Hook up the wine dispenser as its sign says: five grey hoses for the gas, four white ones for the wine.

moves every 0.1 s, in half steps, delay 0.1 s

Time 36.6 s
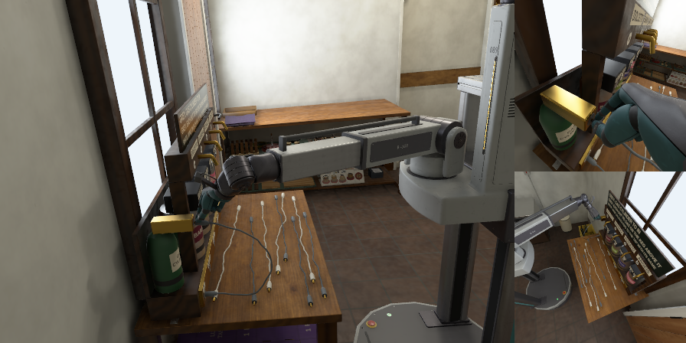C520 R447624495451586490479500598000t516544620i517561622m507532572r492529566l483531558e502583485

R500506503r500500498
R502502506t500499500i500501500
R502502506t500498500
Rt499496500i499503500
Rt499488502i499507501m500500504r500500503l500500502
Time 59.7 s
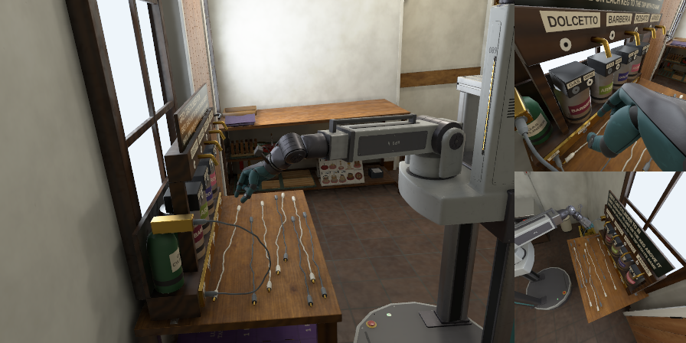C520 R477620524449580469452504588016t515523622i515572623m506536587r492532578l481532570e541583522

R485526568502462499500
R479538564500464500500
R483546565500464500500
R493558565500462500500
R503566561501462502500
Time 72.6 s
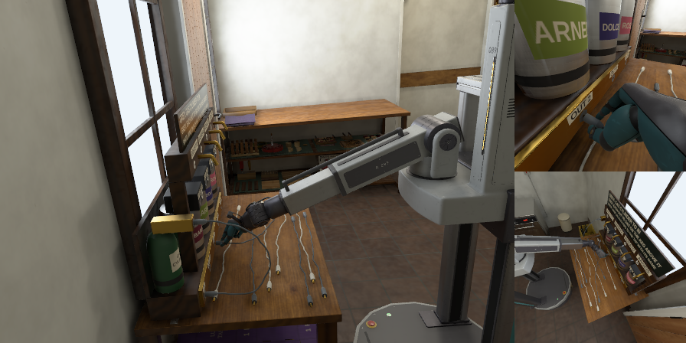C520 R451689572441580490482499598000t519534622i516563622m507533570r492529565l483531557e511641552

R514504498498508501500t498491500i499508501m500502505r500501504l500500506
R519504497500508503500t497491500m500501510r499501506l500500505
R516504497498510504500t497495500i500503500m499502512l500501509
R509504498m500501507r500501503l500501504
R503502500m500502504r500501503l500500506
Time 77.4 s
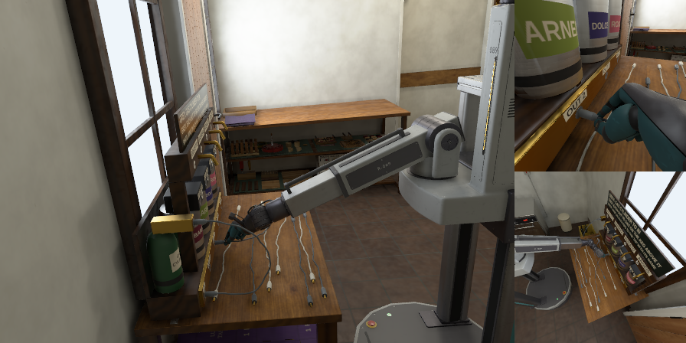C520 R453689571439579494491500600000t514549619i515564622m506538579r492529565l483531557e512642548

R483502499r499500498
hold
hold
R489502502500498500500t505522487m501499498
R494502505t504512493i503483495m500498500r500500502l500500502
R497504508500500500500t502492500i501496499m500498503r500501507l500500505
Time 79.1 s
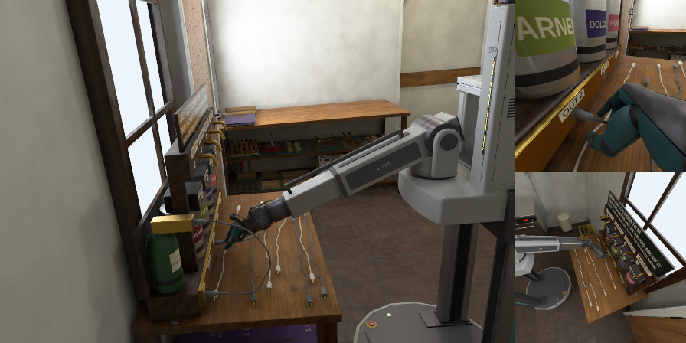C520 R455690572439579494491500600014t515524622i515570623m506537587r491531578l482532570e513643549

R538480504
R556470512500506500500
R566466524500512500500
R562476547500522500500
R549490566500530500500
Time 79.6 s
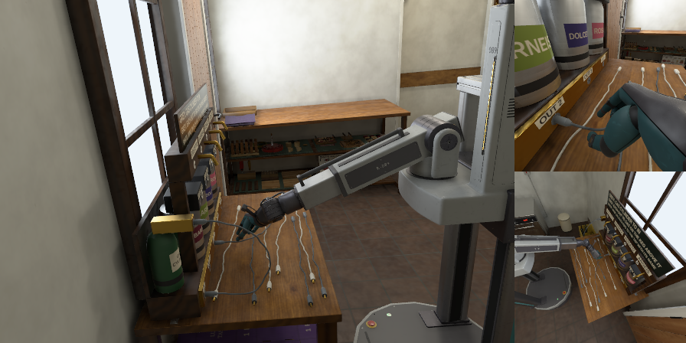C520 R468683576438579498498500600014t515524622i515570623m506537587r491531578l482532570e524637550

R539498572500536500500
R535502576500538500500
R532502576502538499500
R532502576502538499500
R532502576502538499500
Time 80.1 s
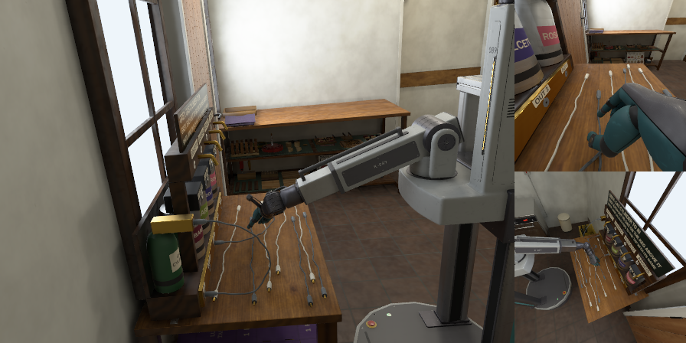C520 R479682597441579519531500595014t515524622i515570623m506537587r491531578l482532570e526636559

R530504577502538499500
R530504577502540499500
R530502574502540499500
R530502574502538499500
R530502577502538499500
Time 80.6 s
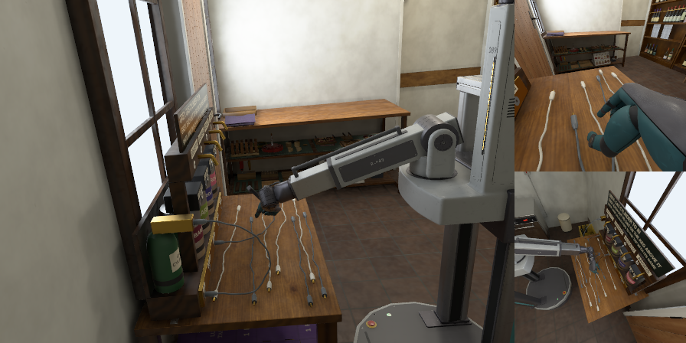C520 R489683619453579539563499578014t515524622i515570623m506537587r491531578l482532570e521637571

R530502577502538499500
R529502576502538499500
R529502576502538499500
R530502577502536499500t500501500i500498500
R532502576502536499500t500504500i500496500
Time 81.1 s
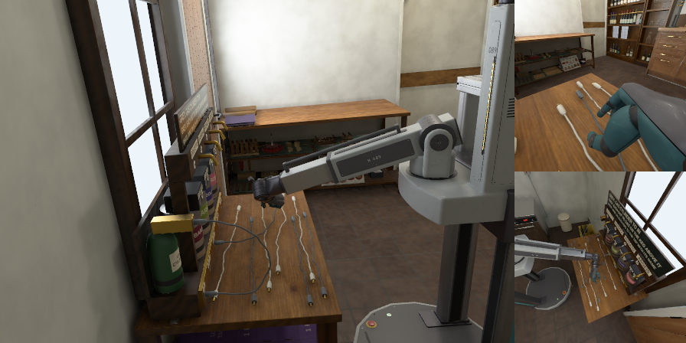C520 R498683641470579554586498551014t515524622i515570623m506537587r491531578l482532570e514638589

R530502574500538500500
R528502571500536500500t500504499i500495499m500499500r500500499
R524502564502530499500t501513496i502486497m500498497r500499496l501500498
R519502550500524497500t500501500i500501500m500499500r500500499l500500501
R515500535500518497500t501506499i501494499m500500499r500500498l501500500
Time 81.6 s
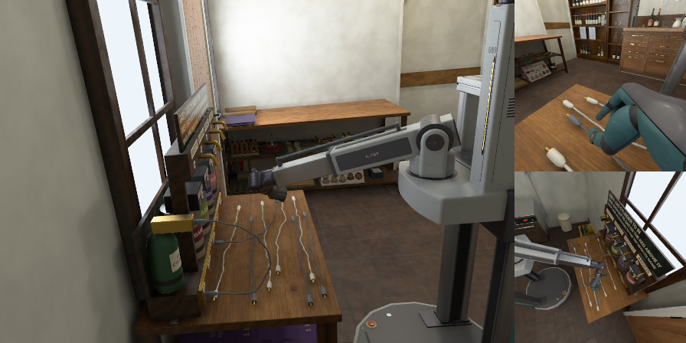C520 R507684660489579561598497521000t516533620i516559621m506535585r491531577l482532569e508639610

R506500519t501513495i502487496m500499497r500499496l501500497
R501500504500502500500t503523490i505474491m500498496l502499496
Rt499492503i499509502m500501502r500500501l500501502
Rm500501503l500500504
Rt499488504i498514503l500501502
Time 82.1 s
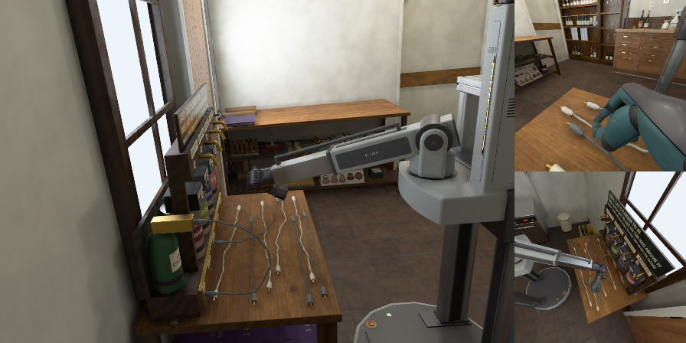C520 R509684663493579561599497515000t516538619i517555621m506535584r492531576l482532568e507639616

Rm500501502l500501502
R497500500m500501501
hold
R499500498
hold
hold
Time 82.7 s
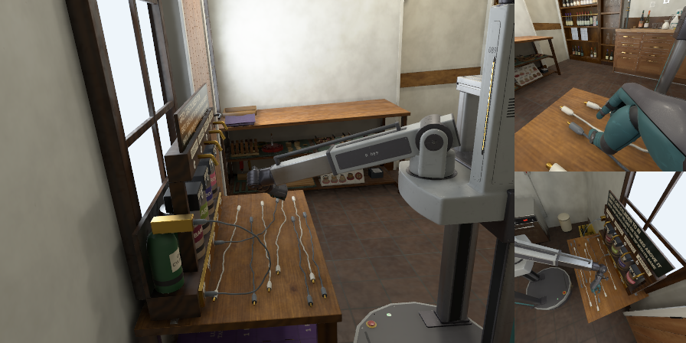C520 R508684663493579561599497515007t515529622i515566623m506536587r491531578l482532570e506639616

hold
R495508512498504501500
R492518528497506500500
R490528540493508498500
R488534545492510499500
R489536542494510500500
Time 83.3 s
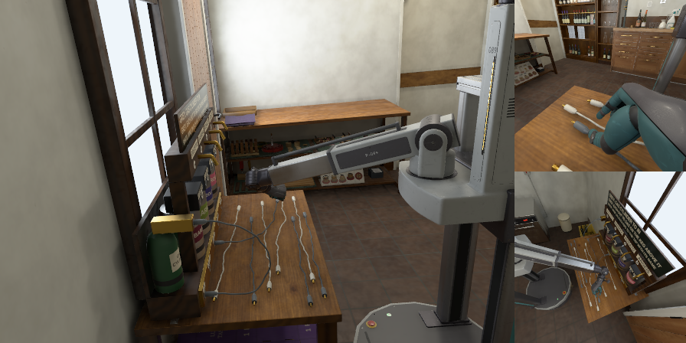C520 R507688669496581559599497511007t515529622i515566623m506537587r491531578l482532570e503642623

R494536532494508500500
R495534518
R498528507
R500516503
hold
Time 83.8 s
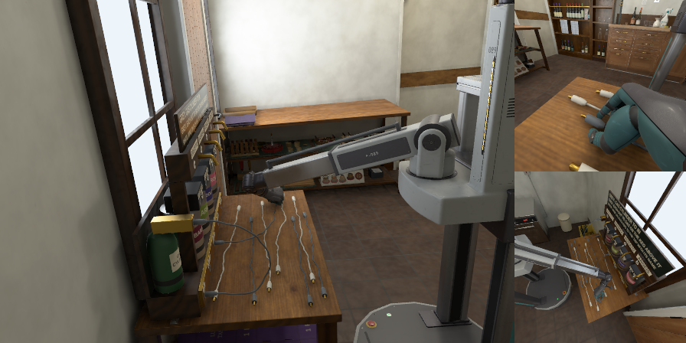C520 R505697676499583556600497506007t517530621i515566623m506537587r491531578l482532570e499649632

Rt496498501
hold
Rt496499501i500498500
Rt497503501i501495499
hold
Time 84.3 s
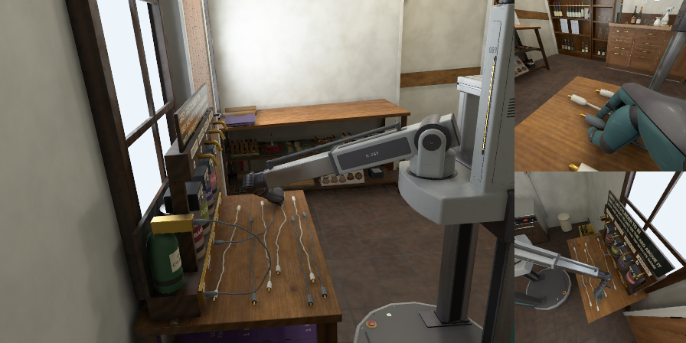C520 R506697676499583556600498506006t518531621i515566623m506537587r491531578l482532570e499649632

R500510503
Rt496504500i499502500
Rt496502499i499503500
Rt497509496i501495499m500499497r500499497l501499498
Rt498516493i502487497m500498496r500499496l501499496
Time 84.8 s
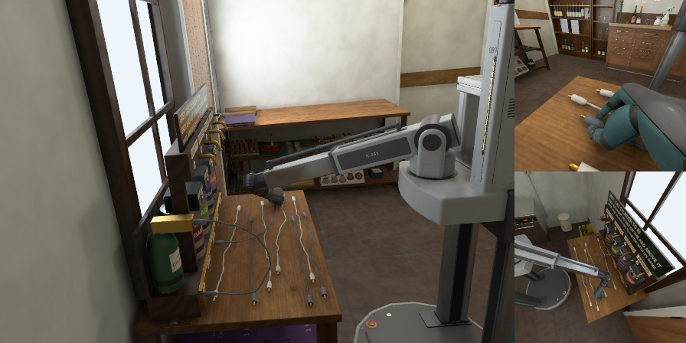C520 R505697676499583556600498506001t519534622i516564622m506537587r491531578l482532570e499649632

R501508502t498517493i502485496m500498496r500499496l502499496
Rt499515494m500498496r500499496l502499496
R498510501m500498496r500499496l502500496
Rm501498496r500499496l501499496
Rm501499496r500499496l501499496
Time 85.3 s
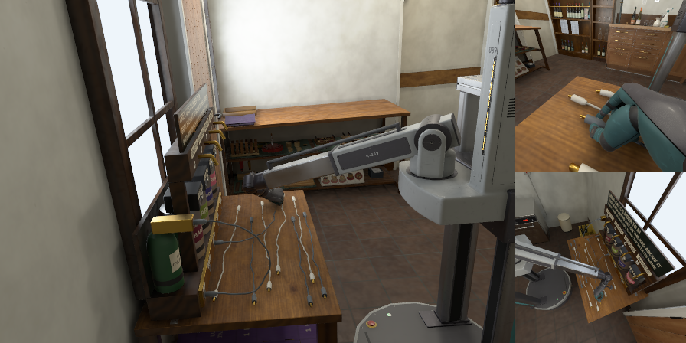C520 R506697676499583556600497506000t518537620i516562622m506534581r492530573l483531564e499649632

Rm500499496r500499496l500499496
Rm500499496r500499496
Rt500514495m500499496r500499496
Rm500499496r500499496l500501499
R500508500
R500490500m500500497r500500497l500501499
R499468498
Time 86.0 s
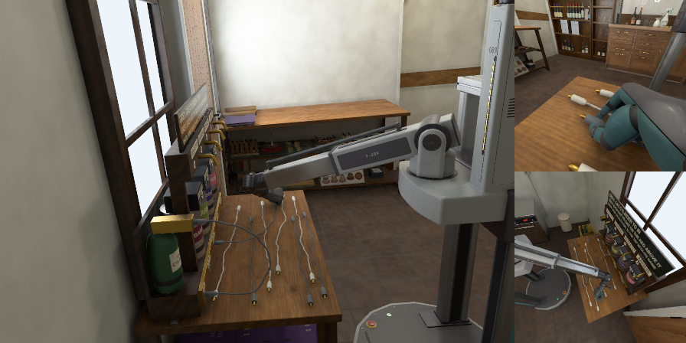C520 R506697676499583556600497506000t518537620i516562622m507532573r492528566l483531558e499649632

R495442488500494500500t500511496i502489497m500500497r500501498
R491428471500488500500t500505498i501495499r500501498l501500500
R484434448498478501500t499503499i500497500m500500498r500501498
R475446429498468501500r500501498
R474452422500464503500t500504499i501494499
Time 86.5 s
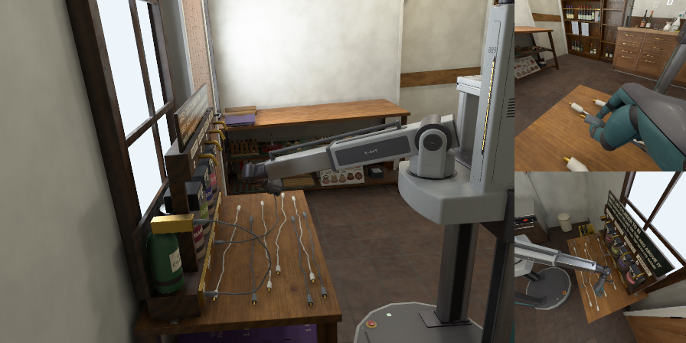C520 R503681667491583554598498519000t518537621i516564622m507532570r492529565l483531557e501636624

R473454420500464503500t501506499i501492499
R473454420498464501500
R473454420496464501500t501508498
R471454422496464501500t501509497i501493498
R471454422497464503500t501511496i501491498
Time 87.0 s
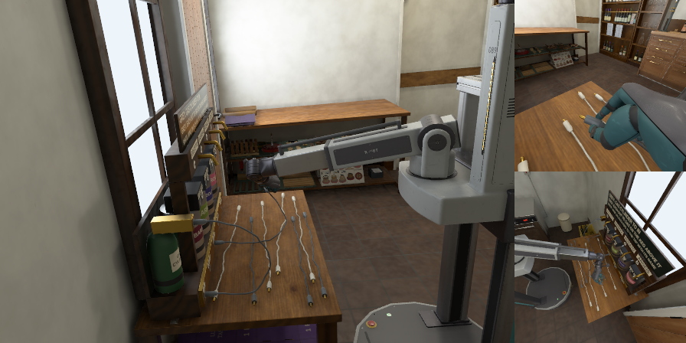C520 R495668645472584546586500551000t518536622i516562622m507532570r492529564l483531556e509623600

R471454422497464503500t502509497i501493498
R473454423498464501500
R473454423497466500500t501510497i501490498
R473454423496466501500t501512495i501488497
R470454423496464501500t501513495i502485497
